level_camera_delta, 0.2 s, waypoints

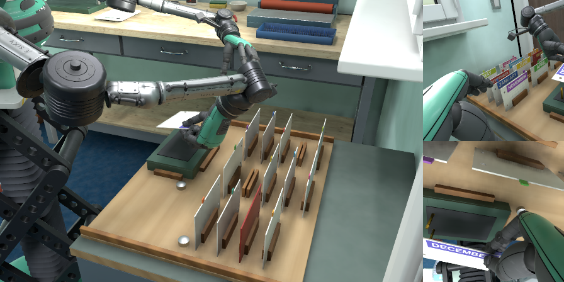R -57 460 818, -76 25 60, 1 92 -38, 0, tips 14 38 124, 24 47 125, 5 51 125, -10 43 56, -22 42 51. L 64 443 1107, -11 78 -62, -59 45 67, 96, tips 15 12 123, 21 -106 124, 4 -106 125, -13 -107 122, -28 -104 102. Base. Camera 580, 0 52 86, 100 0 0

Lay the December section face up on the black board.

R500506501496500506501t504523490i497492496m500491495r500500500l500500500 L500500500 B500500500
